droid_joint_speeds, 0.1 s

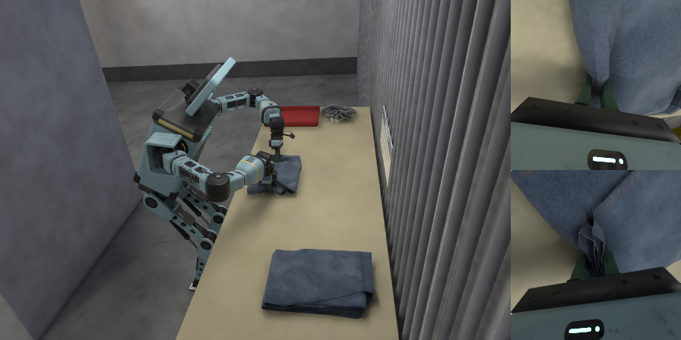R joints 113 36 -93 104 89 -67 67, 495 -84 26, 1 32 -95, 0 95 32, 23. L joints 116 48 -97 108 92 -68 -122, 490 171 24, 0 -27 -96, -1 -96 27, 16. Torso joints 363. Base. Camera 855 -1594 1127, -23 81 -54, 97 21 -10

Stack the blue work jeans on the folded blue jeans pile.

[0.14, -0.08, 0.04, 0.03, 0.05, -0.20, 0.13, 0.88, 0.12, -0.03, 0.06, 0.07, 0.03, -0.15, 0.12, 0.93, 0.000, 0.000, 0.000, 0.00]
